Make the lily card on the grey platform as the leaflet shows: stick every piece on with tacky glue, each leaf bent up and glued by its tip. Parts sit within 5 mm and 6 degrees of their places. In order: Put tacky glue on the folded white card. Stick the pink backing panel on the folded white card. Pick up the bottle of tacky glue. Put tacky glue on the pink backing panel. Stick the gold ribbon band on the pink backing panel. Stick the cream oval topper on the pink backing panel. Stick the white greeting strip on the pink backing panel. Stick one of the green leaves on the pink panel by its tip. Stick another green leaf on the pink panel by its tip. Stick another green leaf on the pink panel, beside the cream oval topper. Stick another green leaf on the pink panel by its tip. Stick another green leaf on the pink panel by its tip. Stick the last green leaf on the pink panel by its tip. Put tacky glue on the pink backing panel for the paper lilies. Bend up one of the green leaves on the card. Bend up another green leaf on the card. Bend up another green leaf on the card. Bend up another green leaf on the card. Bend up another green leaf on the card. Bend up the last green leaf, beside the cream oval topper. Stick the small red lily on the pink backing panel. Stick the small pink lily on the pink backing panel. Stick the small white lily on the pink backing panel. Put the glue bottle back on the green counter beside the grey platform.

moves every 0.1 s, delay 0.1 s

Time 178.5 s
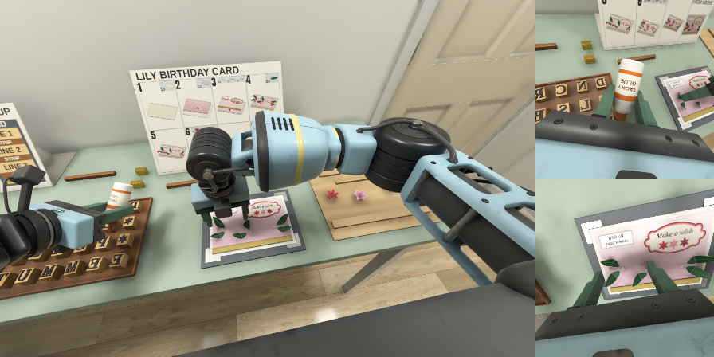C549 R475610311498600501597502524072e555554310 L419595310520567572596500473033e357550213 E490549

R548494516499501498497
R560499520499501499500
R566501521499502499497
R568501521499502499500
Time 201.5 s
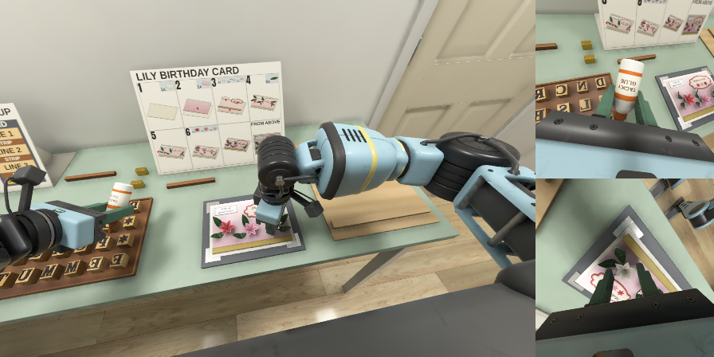C549 R502616310499600500466500406046e580560307 L419596310520567572596500473033e356550214 E490549

hold
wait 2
R500495500 L502500501498498495500
R501489500 L504501501495495488500
R507480501 L506501502492492480500
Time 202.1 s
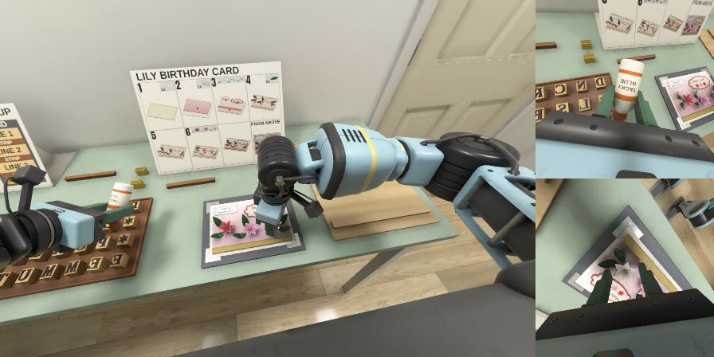C549 R502614310499600500466500406046e580559307 L420596311522567571597494475033e356551214 E490549

R517471502 L509501503489490473500
R530465504 L510501504487488469500
R542464506e539477491 L510501504486487467500
R550472507 L511501504485487467500
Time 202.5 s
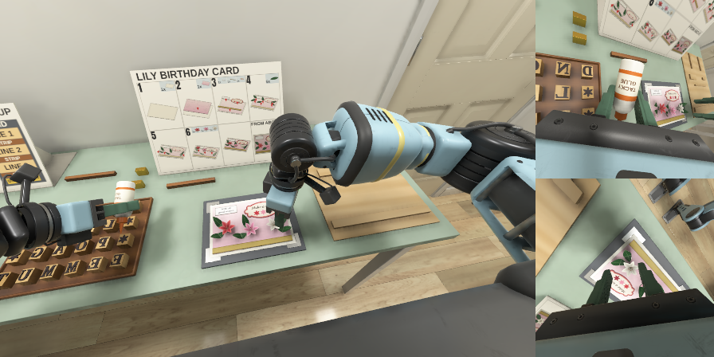C549 R512601312499600500466500406046e592551305 L423596312539566564588452496033e357552214 E490549

R554482507 L511500504485486468500
R557491508 L511500505485486467500
R557497508 L510501506485486467500
R545500505 L511500507484485467500
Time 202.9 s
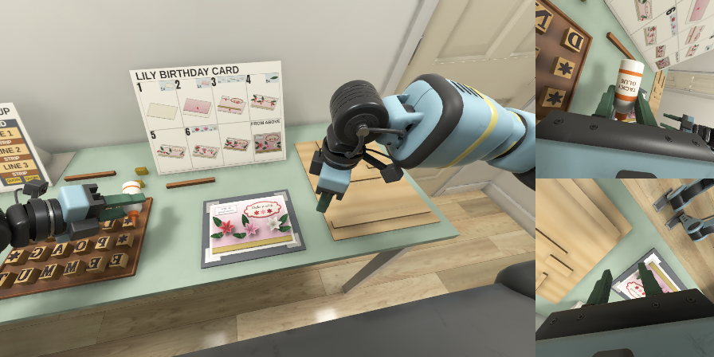C549 R536594315499600500466500406046e614548294 L428597314557556560551419528033e357554216 E490549

R529500503 L512500508484485468500e502507506
R514500502 L512500510485486469500e503508508
L513500512486486470500
L517501513484485471500
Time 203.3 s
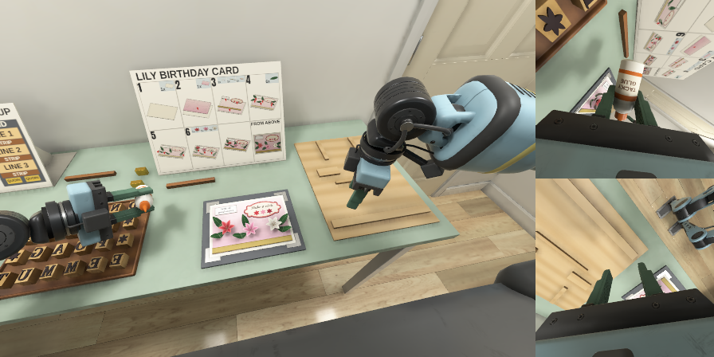C549 R547594316499600500466500406046e620548289 L434597318567540562500416554033e358559219 E490549

L518500515484485472500
L515499513487488478500
L512500509491491485500
L510500507492492488500
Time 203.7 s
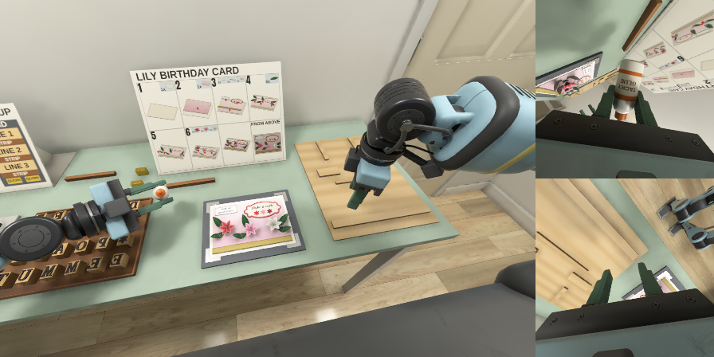C549 R547594316499600500466500406046e620548289 L441597324567529568460437566033e360558227 E490549

L509500507492493489500
L509501508492493489500
L515503513489489484500
L523503519483483478500
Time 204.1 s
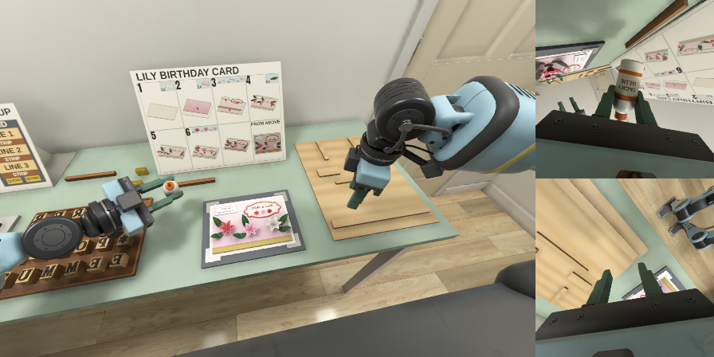C549 R547594316499600500466500406046e620548289 L446597327564526573441455567033e363552237 E490549

L527507521482480476500
L526510521484481479500
L521514519488487485500
L516517517494493491500
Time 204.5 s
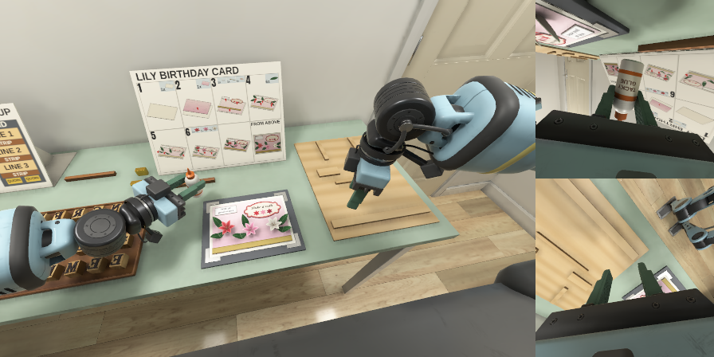C549 R547594316499600500466500406046e620548289 L457601337551526582416494554033e372553253 E490549

L510516513498497496500
L506512509
L503506505
Le502498503
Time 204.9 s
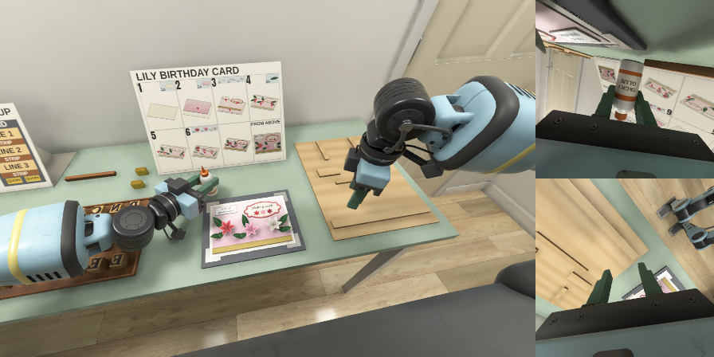C549 R547594316499600500466500406046e620548289 L461607342549527583414501550033e376559257 E490549

hold
hold
L500503500
L500505500
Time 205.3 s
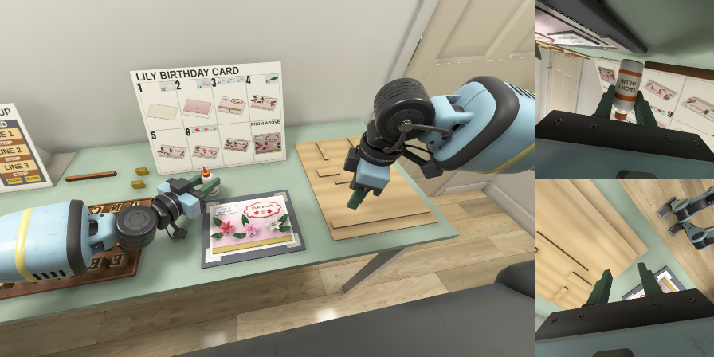C549 R547594316499600500466500406046e620548289 L461607342549526583414501550033e376558258 E490549

L500506499500500501500
L500505499
L499503500
hold
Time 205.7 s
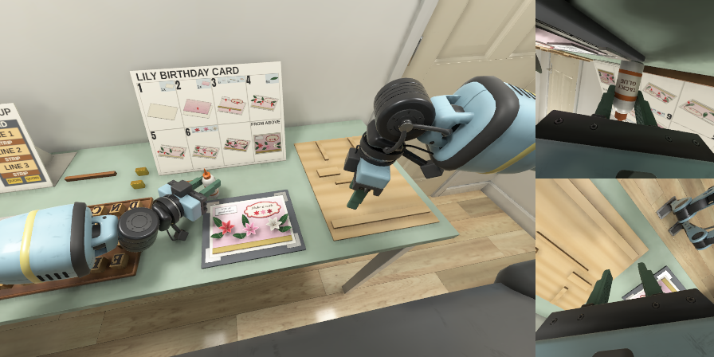C549 R547594316499600500466500406046e620548289 L461610342549527583414500550033e376559258 E490549

L500500500
hold
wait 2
L500500500499500500531
hold
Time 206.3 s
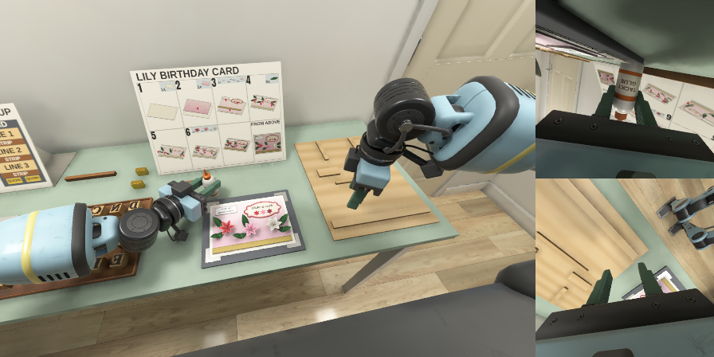C549 R547594316499600500466500406046e620548289 L461610342548527583414500550035e377559258 E490549

L500500500500500500500
hold
hold
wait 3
L497498494
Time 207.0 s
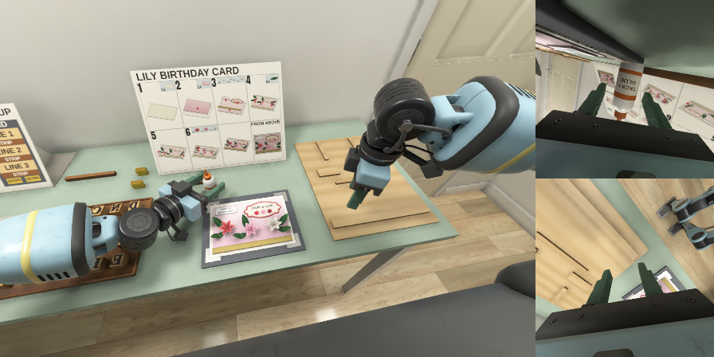C549 R547594316499600500466500406046e620548289 L461610342548527583414500550064e377559258 E490549

L493496487
L486494479
L480491472
L472487470
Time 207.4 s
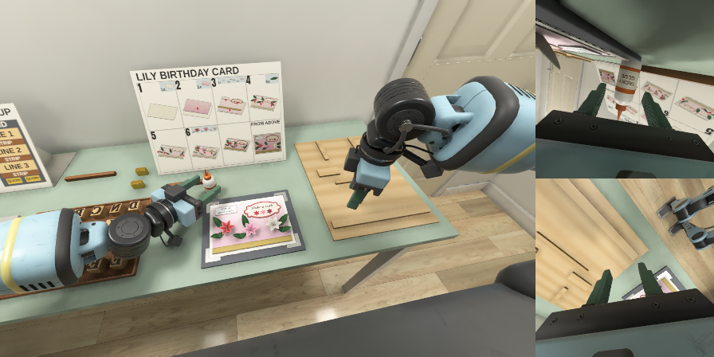C549 R547594316499600500466500406046e620548289 L456608335548528583414500550064e370557249 E490549

L466483471e474485457
L462480474e476483453
L461478477e479484449
L458477477e484488444
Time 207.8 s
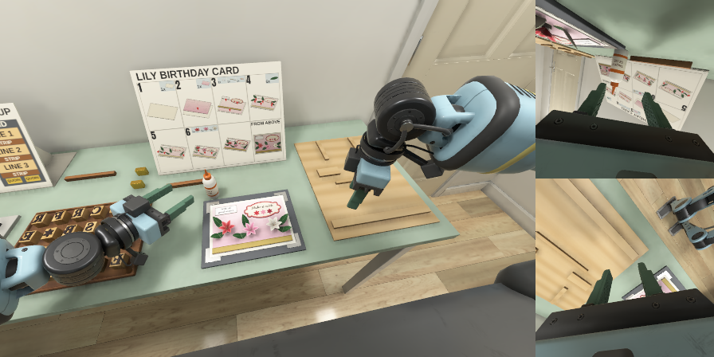C549 R547594316499600500466500406046e620548289 L441600322548528583414500550064e359550229 E490549

L457476476e488490440
L457477476e492489440
L461478478501500500500
L473484485
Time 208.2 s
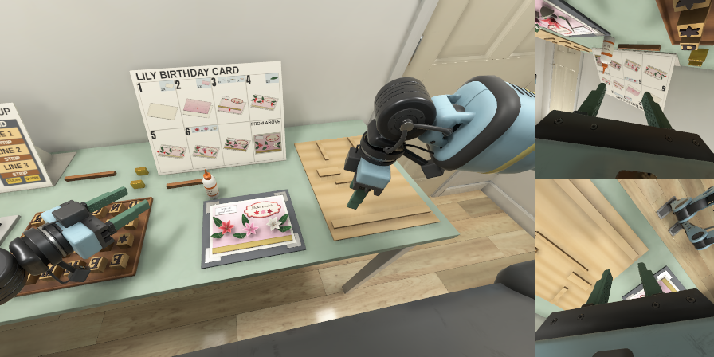C549 R547594316499600500466500406046e620548289 L422589312548528583413500550064e356546203 E490549

L484491491
L490494495
L495497497
hold
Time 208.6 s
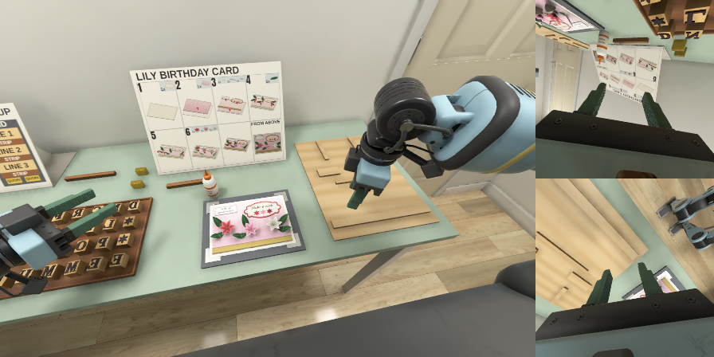C549 R547594316499600500466500406046e620548289 L415585308548528583413500550064e356545196 E490549

hold
hold
L499500501
L499500501500500500500
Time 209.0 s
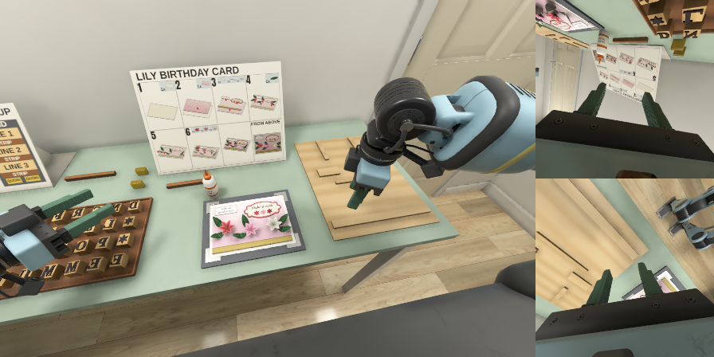C549 R547594316499600500466500406046e620548289 L415585308548528583413500550064e356545196 E490549

hold
hold
hold
hold
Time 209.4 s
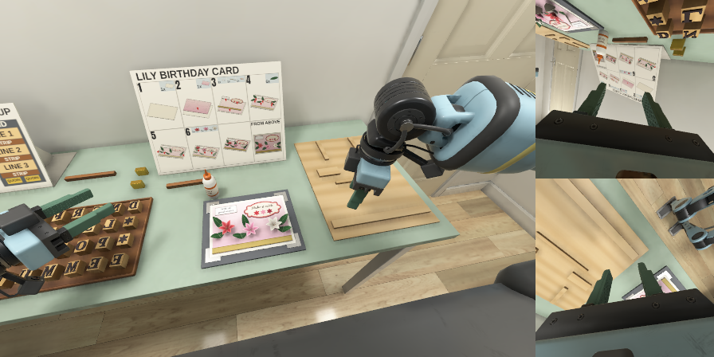C549 R547594316499600500466500406046e620548289 L414585308548528583413500550064e356545196 E490549

hold
hold
hold
hold
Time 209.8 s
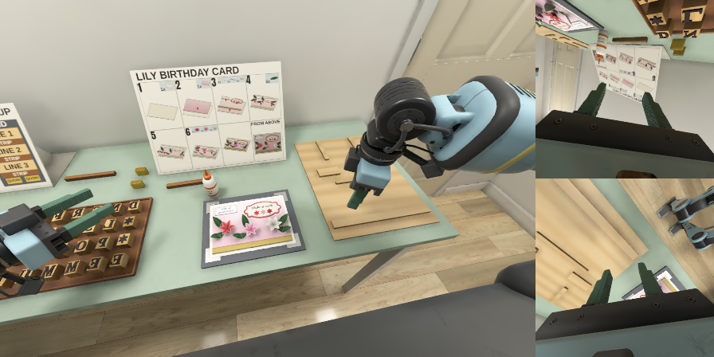C549 R547594316499600500466500406046e620548289 L414585308548528583413500550064e356545196 E490549

hold
hold
hold
hold
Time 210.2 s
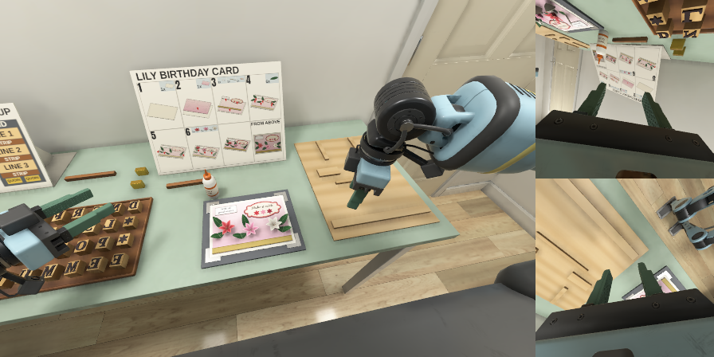C549 R547594316499600500466500406046e620548289 L414585308548528583413500550064e356545196 E490549

done
